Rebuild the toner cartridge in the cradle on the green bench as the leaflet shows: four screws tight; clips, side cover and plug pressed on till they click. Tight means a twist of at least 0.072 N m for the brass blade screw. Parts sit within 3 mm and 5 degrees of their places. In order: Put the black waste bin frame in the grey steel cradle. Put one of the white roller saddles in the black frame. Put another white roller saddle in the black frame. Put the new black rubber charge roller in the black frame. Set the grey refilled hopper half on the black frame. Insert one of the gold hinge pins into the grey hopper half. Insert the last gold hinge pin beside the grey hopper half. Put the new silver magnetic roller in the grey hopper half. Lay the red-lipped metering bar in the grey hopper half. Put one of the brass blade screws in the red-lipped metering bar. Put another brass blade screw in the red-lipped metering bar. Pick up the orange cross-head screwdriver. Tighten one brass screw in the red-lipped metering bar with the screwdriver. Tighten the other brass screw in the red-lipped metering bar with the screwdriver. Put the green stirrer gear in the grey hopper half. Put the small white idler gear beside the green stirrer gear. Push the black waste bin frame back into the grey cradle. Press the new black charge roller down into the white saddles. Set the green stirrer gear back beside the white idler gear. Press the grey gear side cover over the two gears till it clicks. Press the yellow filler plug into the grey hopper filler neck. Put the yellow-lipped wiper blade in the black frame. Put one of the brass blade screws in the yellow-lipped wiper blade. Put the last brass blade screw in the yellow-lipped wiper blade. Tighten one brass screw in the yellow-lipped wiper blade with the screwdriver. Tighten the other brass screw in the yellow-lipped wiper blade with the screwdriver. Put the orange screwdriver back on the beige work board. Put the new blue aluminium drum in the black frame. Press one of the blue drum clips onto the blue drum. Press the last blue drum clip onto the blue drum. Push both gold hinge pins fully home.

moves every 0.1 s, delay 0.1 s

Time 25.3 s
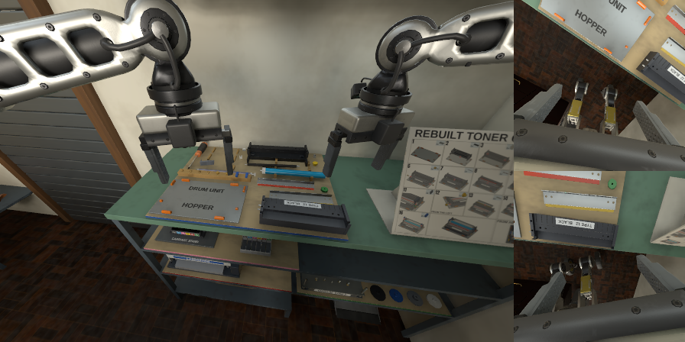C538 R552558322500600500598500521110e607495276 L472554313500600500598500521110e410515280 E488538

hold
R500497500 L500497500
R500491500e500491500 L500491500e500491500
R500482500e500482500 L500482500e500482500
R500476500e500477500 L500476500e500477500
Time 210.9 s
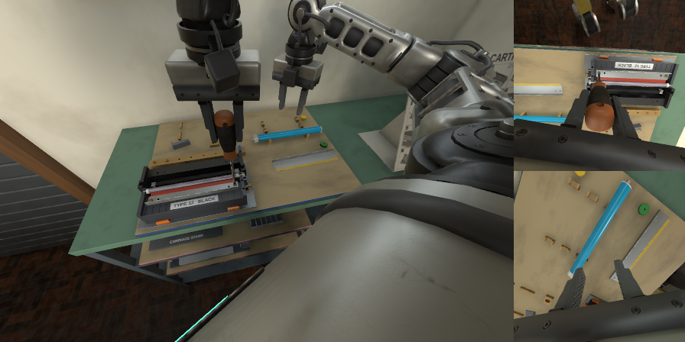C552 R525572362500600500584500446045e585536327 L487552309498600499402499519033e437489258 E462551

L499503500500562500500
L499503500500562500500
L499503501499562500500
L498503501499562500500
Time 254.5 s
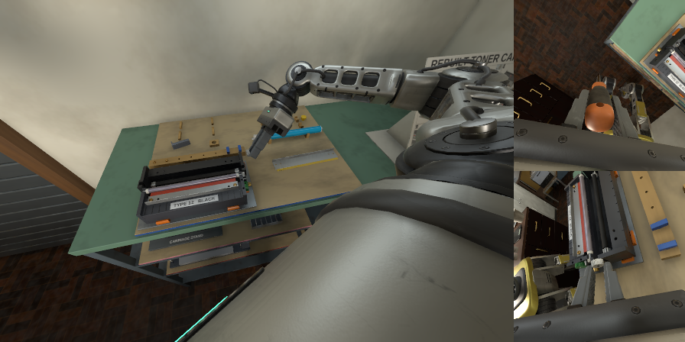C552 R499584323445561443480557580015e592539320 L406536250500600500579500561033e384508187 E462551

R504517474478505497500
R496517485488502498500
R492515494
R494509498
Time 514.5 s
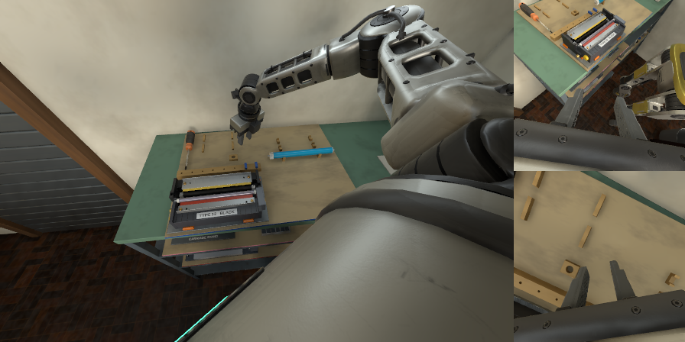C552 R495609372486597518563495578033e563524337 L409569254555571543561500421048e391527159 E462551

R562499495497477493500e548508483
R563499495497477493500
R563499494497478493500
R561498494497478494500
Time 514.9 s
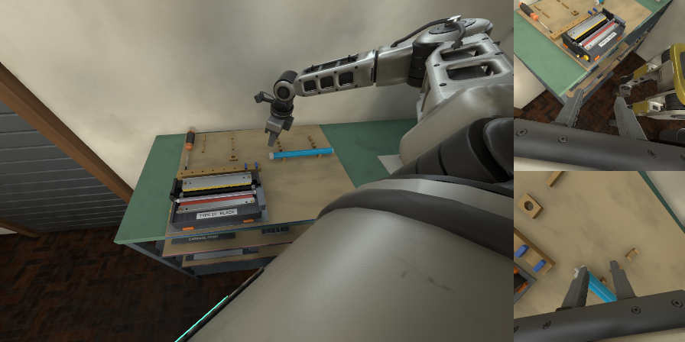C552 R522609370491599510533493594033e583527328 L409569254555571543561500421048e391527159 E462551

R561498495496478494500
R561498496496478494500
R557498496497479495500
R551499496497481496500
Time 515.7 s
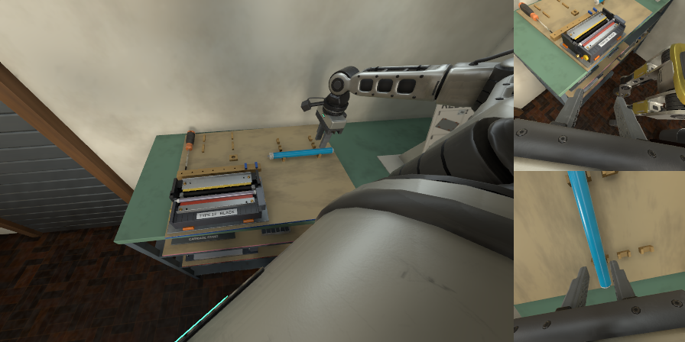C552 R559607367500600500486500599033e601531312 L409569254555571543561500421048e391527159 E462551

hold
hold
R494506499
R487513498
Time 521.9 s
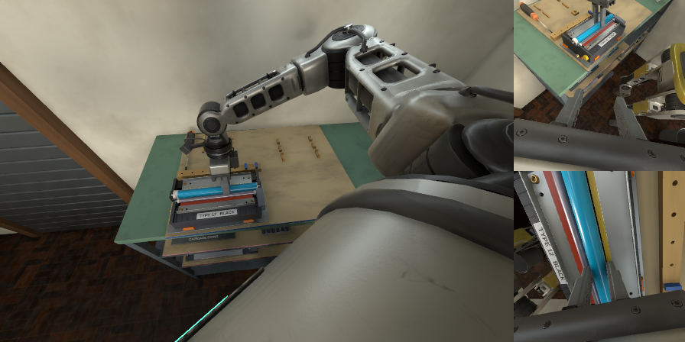C552 R478610318503598480487520597032e543530340 L409569254555571543561500421048e391527159 E462551

hold
hold
hold
R500491500
R501482502500502499500
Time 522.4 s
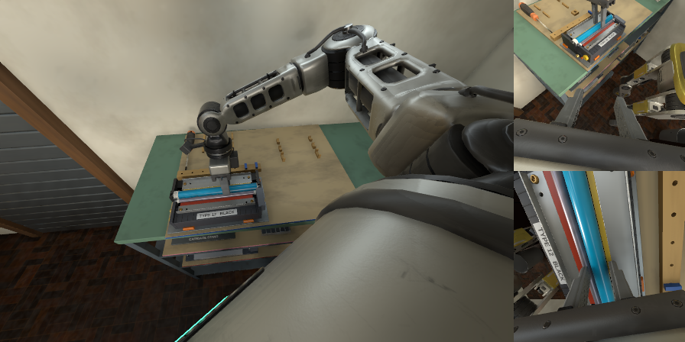C552 R478610318503598480487520597029e543530340 L409569254555571543561500421048e391527159 E462551

R503482508502511498500
R506488515503521497500
R509494521504530496500e512491499
R511498524505534495496
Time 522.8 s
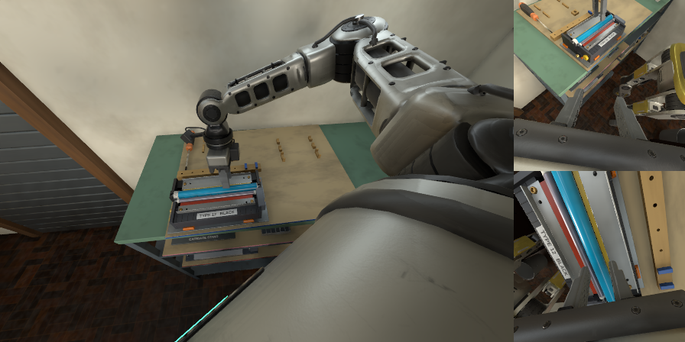C552 R479603323502598482509517598029e547526340 L409569254555571543561500421048e391528159 E462551

R511500525505536495500
R511500525505536496500
R511502525505536497500
R511503524505536497500e508498499
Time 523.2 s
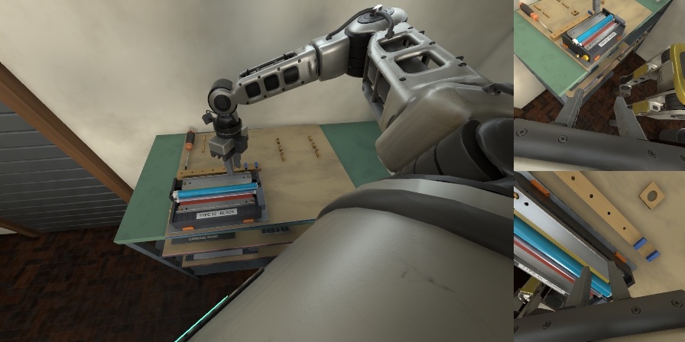C552 R484603333501599489559509581025e553525339 L409569254555571543561500421048e391527159 E462551

R510506523505536497500e506498499
R509509522505536498500e506499499
R508511519505533499500
R507509516504528499500
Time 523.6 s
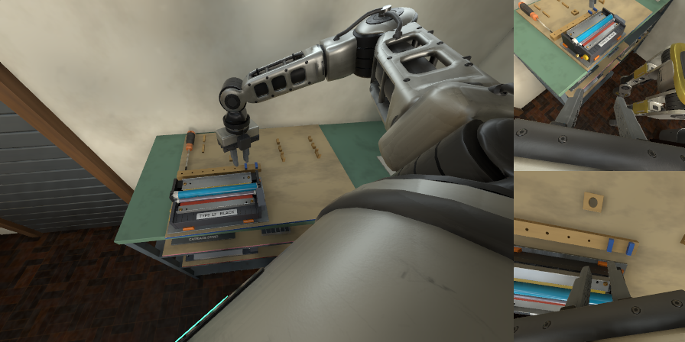C552 R488606343500600496592501540025e556525339 L409569254555571543561500421048e391527159 E462551

R506509511503520500500
R503506507502513500500
R501503503501507500500
hold
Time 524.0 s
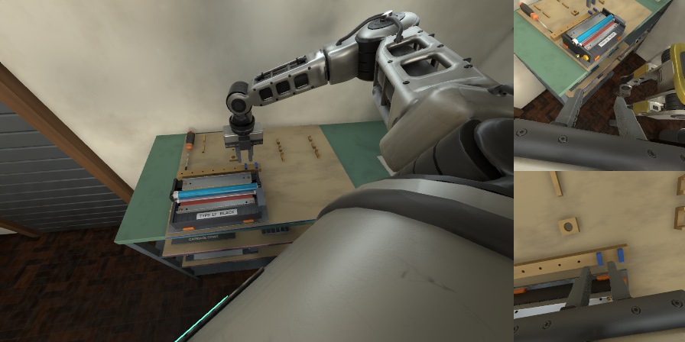C552 R490609347500600500599500514025e556526338 L409569254555571543561500421048e391527159 E462551

hold
R501510500500500500494
R501519500
R500521500
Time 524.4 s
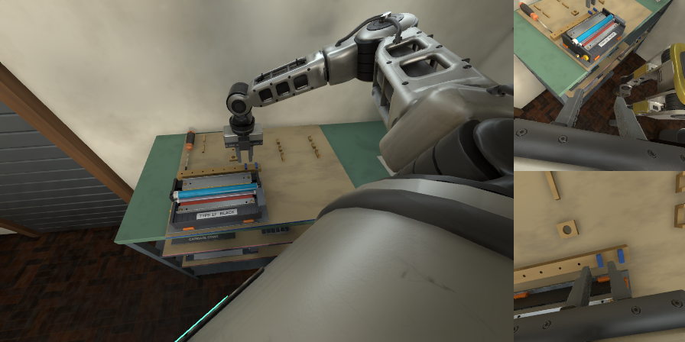C552 R490612348500600500599500513019e556528339 L409569254555571543561500421048e391527159 E462551

R499516500
R500509499
hold
R500500500
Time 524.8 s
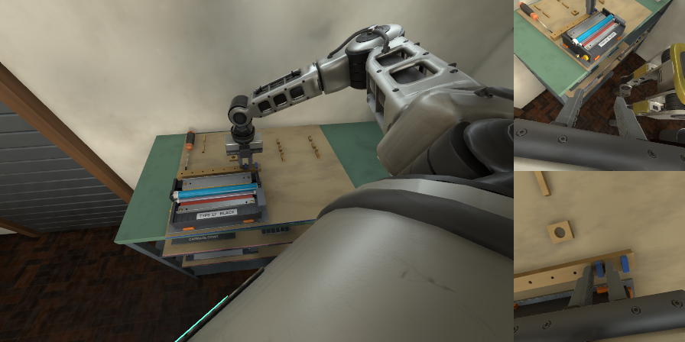C552 R490618347500600500599500513019e554530339 L409569254555571543561500421048e391527159 E462551

hold
R499500501500500500480
hold
R500500500
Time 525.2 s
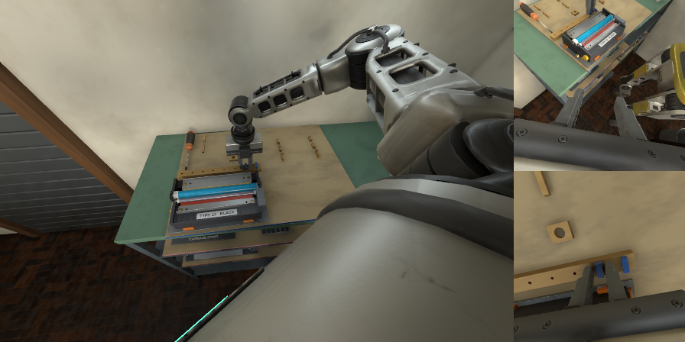C552 R490618348500600500599500513019e554530339 L409569254555571543561500421048e391527159 E462551

hold
hold
hold
hold
hold
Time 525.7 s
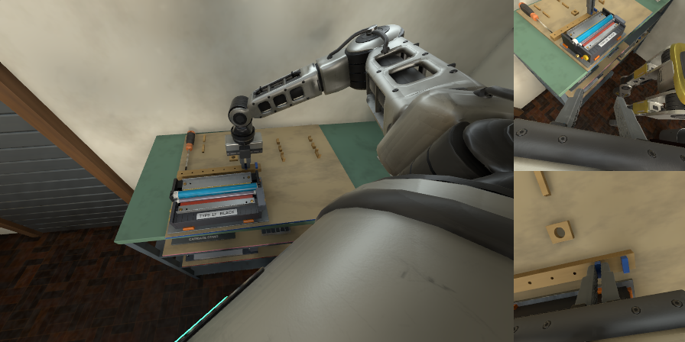C552 R490618348500600500599500513008e554530339 L409569254555571543561500421048e391527159 E462551

hold
hold
R498490498
R494480496e498488500 Le500501500
R483470489
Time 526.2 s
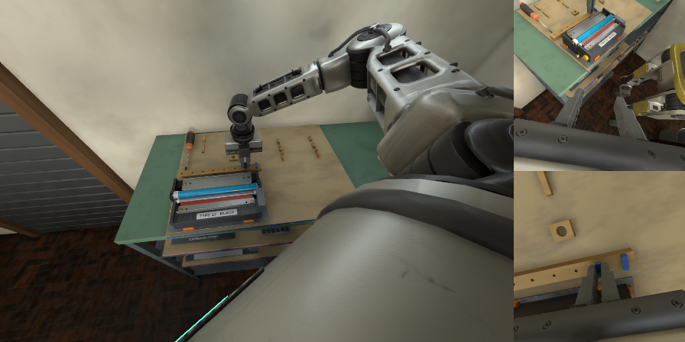C552 R489614347500600500599500513008e554528339 L409569254555571543561500421048e391527159 E462551

R471466480
R460468474
R454475470
R450486468e451493498
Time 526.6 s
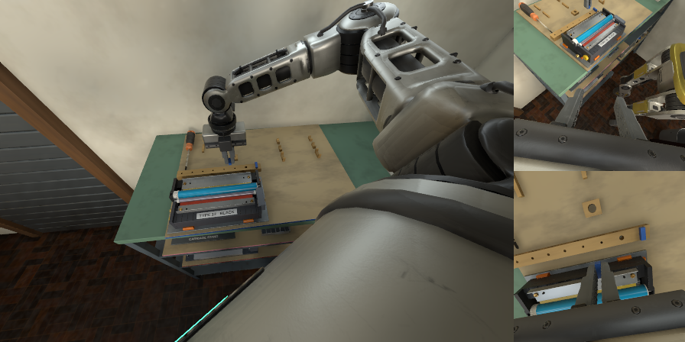C552 R474601337500600500599500513008e542523339 L409569254555571543561500421048e391527159 E462551

R448495466e446496494
R447499465e445500490
R447500466e447504486
R451502468e451505483
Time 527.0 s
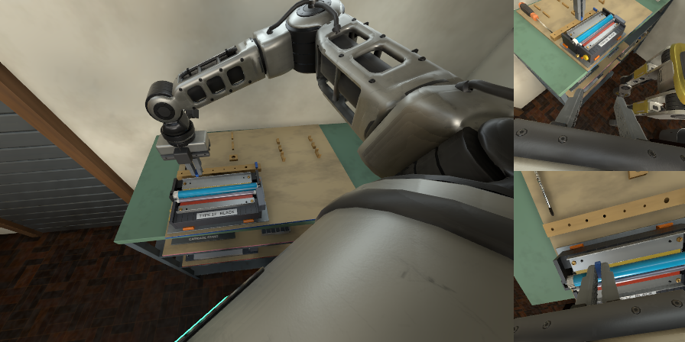C552 R451599322501600500599499513008e518522335 L409569254555571543561500421048e391527159 E462551

R457504472
R472510482
R487515491
R497511498
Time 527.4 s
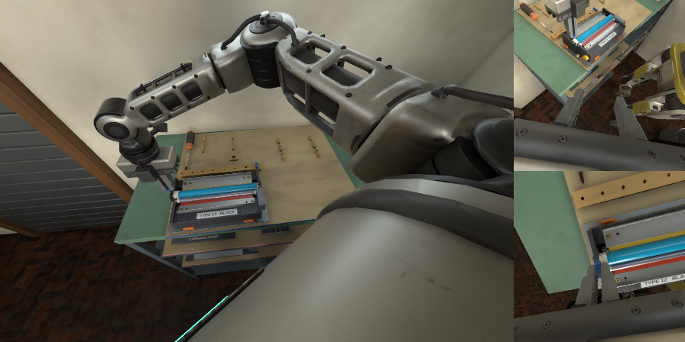C552 R439603313500600500599500513008e505526330 L409569254555571543561500421048e391527159 E462551

hold
R500500501
hold
hold
R501502499
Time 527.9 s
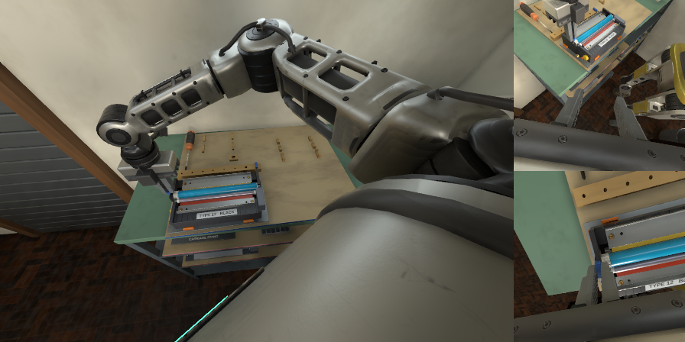C552 R438604313500600500599500513008e505527329 L409569254555571543561500421048e391527159 E462551

R501503499501499500500
R501505499
R500506499
R500506500
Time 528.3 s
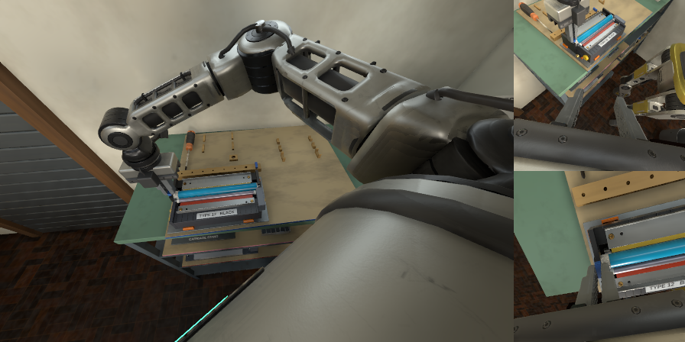C552 R439606313500600501599500514008e505528329 L409569254555571543561500421048e391527159 E462551

R500506500
R500506500
R500507500
R500508500
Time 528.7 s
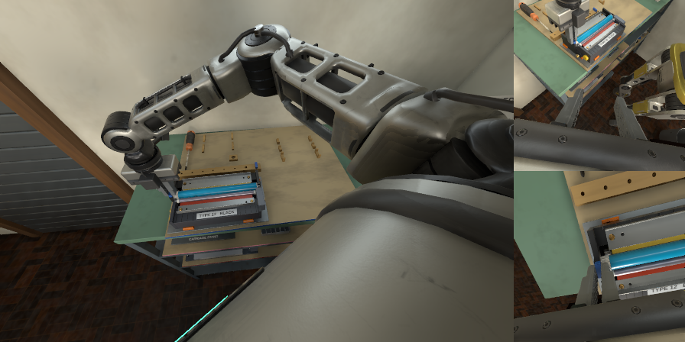C552 R438607313500600501599500513008e504529329 L409569254555571543561500421048e391527159 E462551

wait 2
R500504500
R500500500500500500510
R500500500500500500507
hold
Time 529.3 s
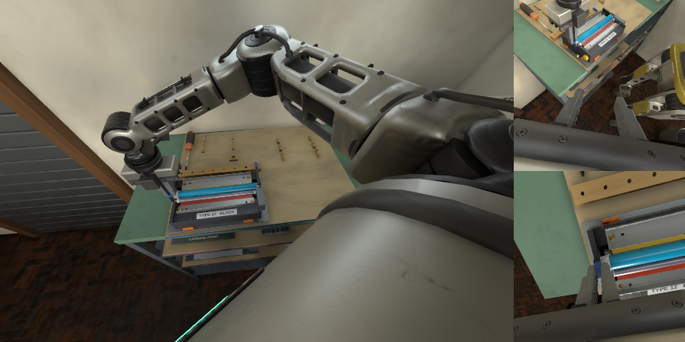C552 R439607313500600501599500514018e505529329 L409569254555571543561500421048e391527159 E462551

hold
hold
hold
R502489501
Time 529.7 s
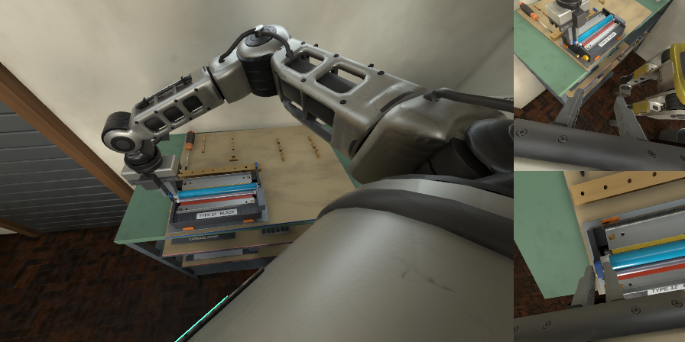C552 R439607313500600501599500514015e505529329 L409569254555571543561500421048e391527159 E462551

R506481504
R523483513e524486512
R541492524500500500511e540488518
R552498531e551490519
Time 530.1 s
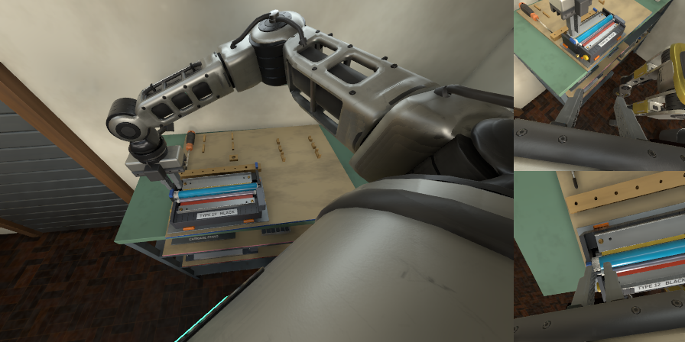C552 R448601319500600501599500514016e515524334 L409569254556571543561500421048e391527159 E462551

R556500532
R556499532
R557501532
R556504533e557501502
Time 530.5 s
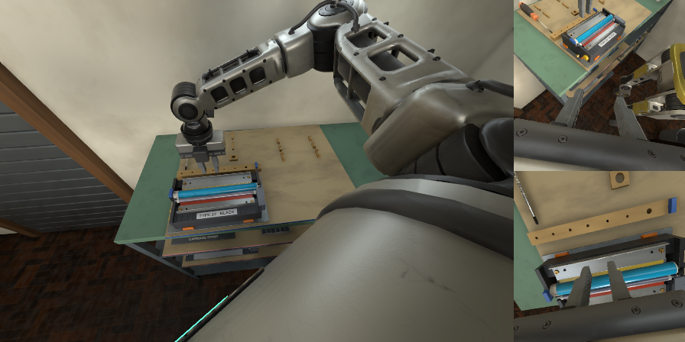C552 R472601332499600501599501514026e540522339 L409569254556571543561500421048e391527159 E462551

R555508532499500499500e554500497
R551512530 Le500500500
R546516527
R534515520
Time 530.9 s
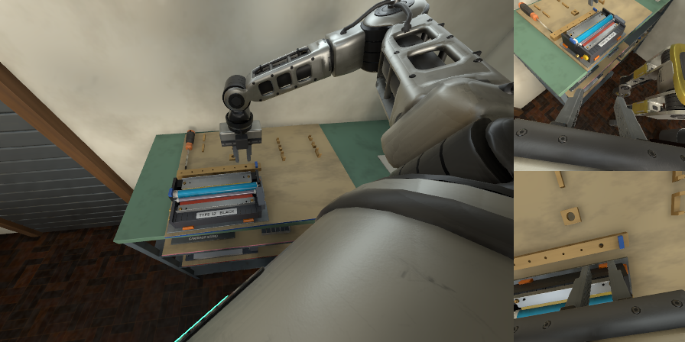C552 R494606345500600500599500514026e560523337 L409569254555571543561500421048e391527159 E462551

R522513512
R510506506
hold
hold
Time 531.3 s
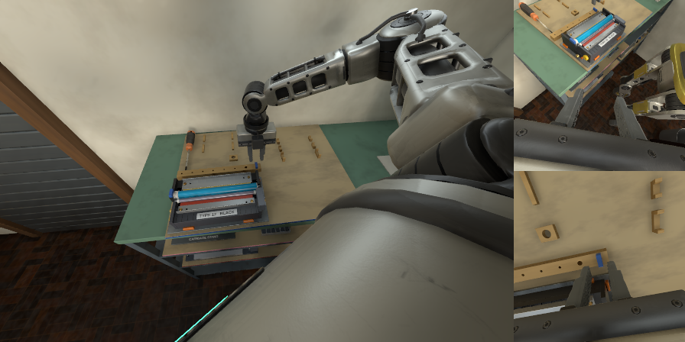C552 R500609349500600500599500514026e565525336 L409569254555571543561500421048e391527159 E462551

hold
R500509500500501500494
R500519500
R500521500
R500517501
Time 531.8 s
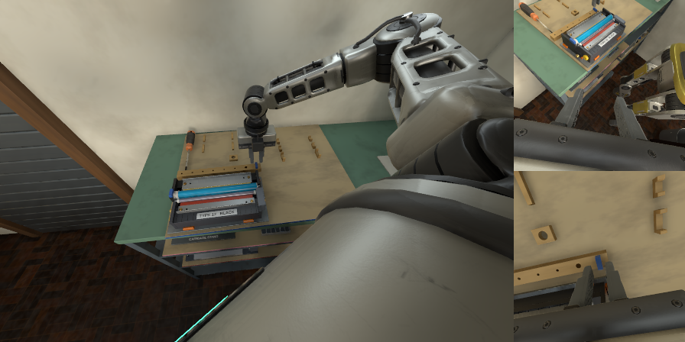C552 R500614349500600500599500513020e563528337 L409569254555571543561500421048e391527159 E462551

R500510500
hold
hold
R500500500500500500480
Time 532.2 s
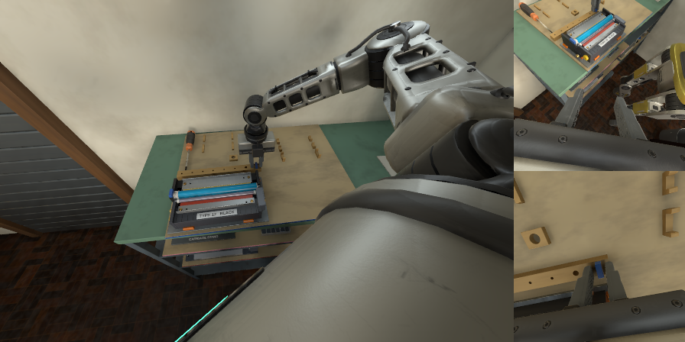C552 R500618349500600500599500513020e562529337 L409569254555571543561500421048e391527159 E462551

hold
hold
hold
hold
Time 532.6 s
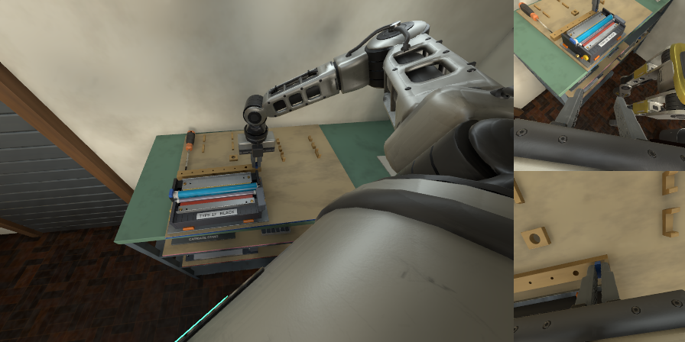C552 R500618349500600500599500513008e562529337 L409569254555571543561500421048e391527159 E462551

hold
R501491499
R501480496
R501468489
R501461481
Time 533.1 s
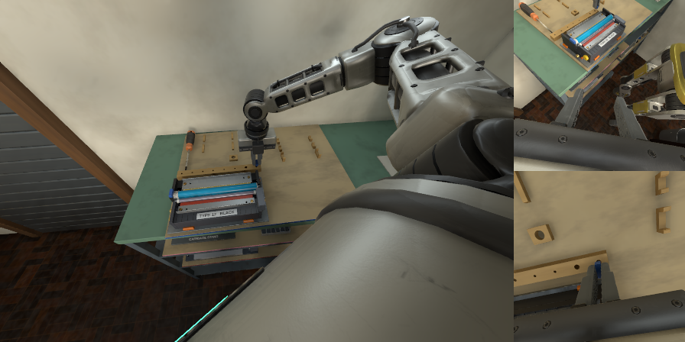C552 R500610347500600500599500513008e566526336 L409569254555571543561500421048e391527159 E462551

R502466467
R504478454e509490496
R504491450
R504501455
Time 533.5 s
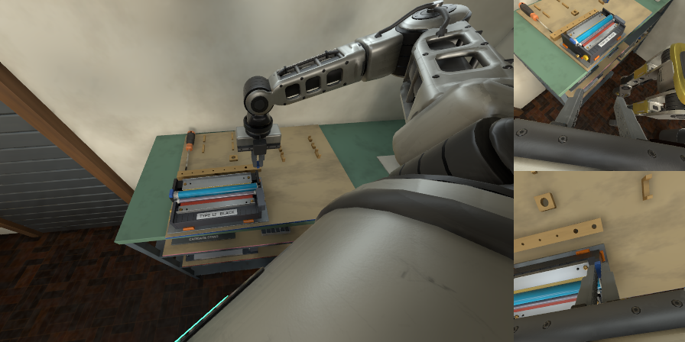C552 R501601330500600501599500513008e570523334 L409570254555571543561500421048e391527159 E462551

R503510471
R501514488
R500511497
hold
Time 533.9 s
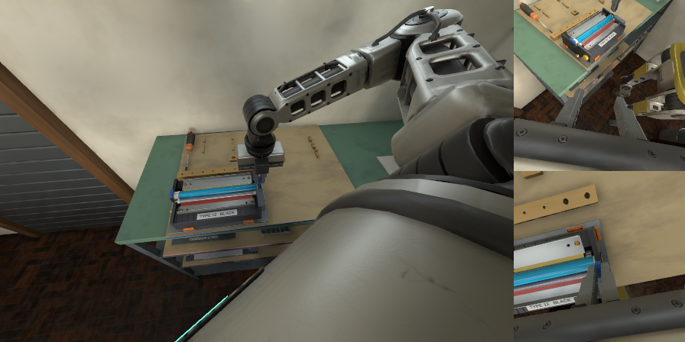C552 R502605322500600500599500513008e569525335 L409570254555571543561500421048e391527159 E462551

hold
hold
R500501500
R499502500500499500500
R499504500
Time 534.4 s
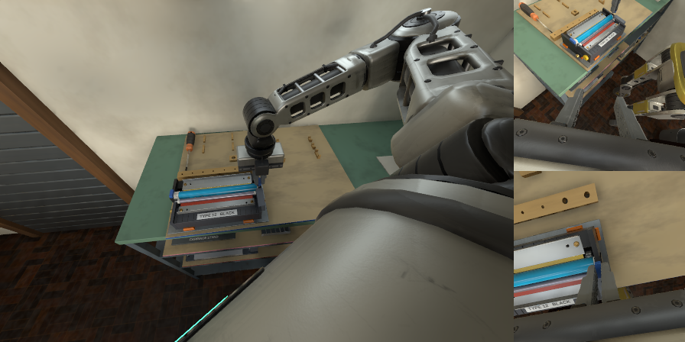C552 R502605322500600500599500513008e568525335 L409570254555571543561500421048e391527159 E462551

R499505500
R500506500
R500506500
R500506500
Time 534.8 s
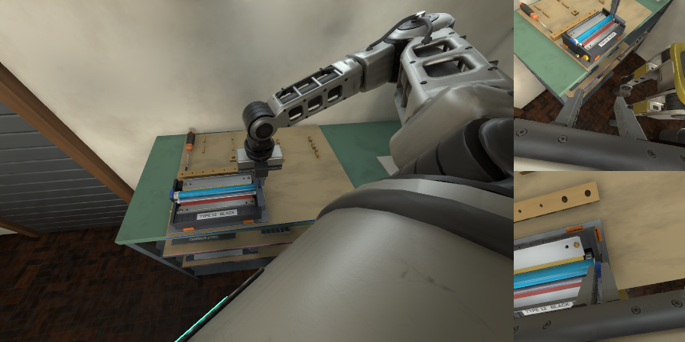C552 R502608322500600500599500514008e567526336 L409570254555571543561500421048e391527159 E462551

R500506500
R500507500
R500508500
hold
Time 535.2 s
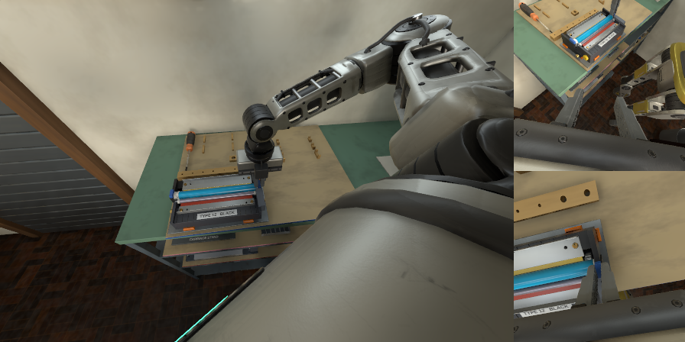C552 R502608322500600501599500514008e567527336 L409570254555571543561500421048e391527159 E462551

hold
R500503500
R500500500500500500510
R500499500500500500507
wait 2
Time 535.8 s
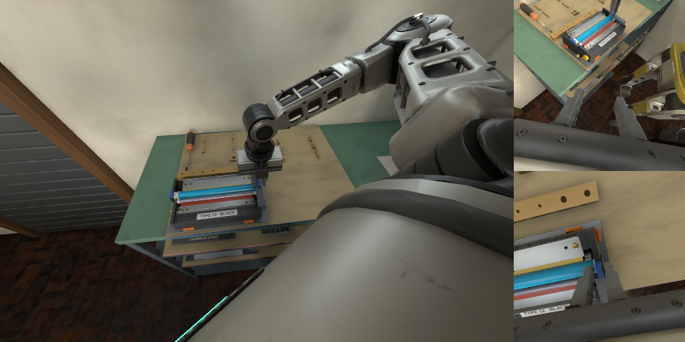C552 R502608322500600501599500514015e568526335 L409570254555571543561500421048e391527159 E462551

R500500500
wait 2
R500491500500499500500 L503506507499502503460
R501483499500497500500 L507512516498504508460
R503485498500487500500e506492497 L512520528496507513460
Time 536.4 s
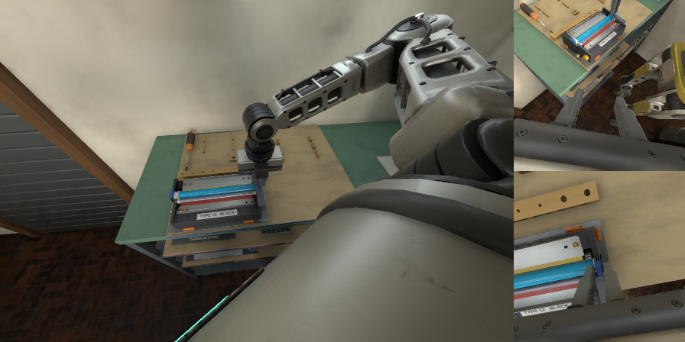C552 R502605322500600501599500515015e569525335 L410571256554573541560501420027e389525163 E462551

R506493497500476500500e507494497 L515526537495509516488e481476557
R508499496500468500500e507499496 L516531543494511519500
R510501495500464500500e509501496 L517532546493512521500
R510502495500463500500e509501496 L519533547492512520500
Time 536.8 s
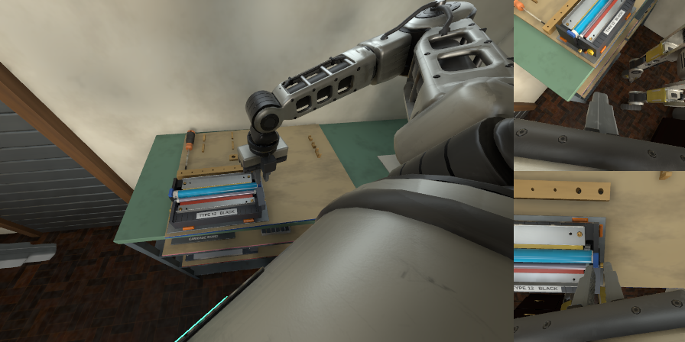C552 R505601320500600501587500550015e572522333 L417581272539588528546508412000e382512193 E462551

R510503495500463499485e507501497 L518532547492513520500
R510503495500463499500e508500497 L517532547492513520500
R509502495500463500500e511503496 L517531547492513519500
R510502495499463500500e512509494 L516534541491512516500
